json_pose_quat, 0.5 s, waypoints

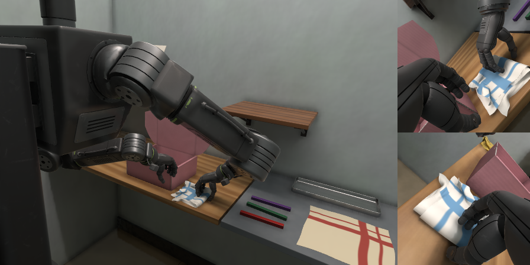R 471 -164 14, 0 10 -100, -1 100 10, 34, tips 12 16 104, 18 63 106, 4 63 105, -11 63 103, -24 65 92. L 375 -58 101, 26 0 -97, -94 22 -26, 33, tips 13 -17 104, 18 -62 105, 3 -62 105, -11 -62 102, -23 -64 92. Base. Camera -299 -541 528, 84 46 -29, 50 -86 7
{"right": {"position": [0.471, -0.164, 0.014], "rotation": [0.002, -0.003, 0.999, 0.049], "gripper": 0.034, "thumb": [0.012, 0.016, 0.104], "index": [0.018, 0.063, 0.106], "middle": [0.004, 0.063, 0.105], "ring": [-0.011, 0.063, 0.103], "little": [-0.024, 0.065, 0.092]}, "left": {"position": [0.375, -0.058, 0.101], "rotation": [0.103, -0.620, 0.773, -0.083], "gripper": 0.033, "thumb": [0.013, -0.017, 0.104], "index": [0.018, -0.062, 0.105], "middle": [0.003, -0.062, 0.105], "ring": [-0.011, -0.062, 0.102], "little": [-0.023, -0.064, 0.092]}, "base": [0.000, 0.000, 0.000]}

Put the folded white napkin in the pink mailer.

{"right": {"position": [0.471, -0.160, 0.011], "rotation": [-0.001, -0.002, 0.999, 0.040], "gripper": 0.018, "thumb": [0.012, 0.023, 0.105], "index": [0.018, 0.051, 0.106], "middle": [0.004, 0.054, 0.105], "ring": [-0.011, 0.051, 0.103], "little": [-0.023, 0.055, 0.092]}, "left": {"thumb": [0.013, -0.016, 0.104], "index": [0.017, -0.063, 0.105], "ring": [-0.011, -0.063, 0.103], "little": [-0.024, -0.063, 0.092]}}
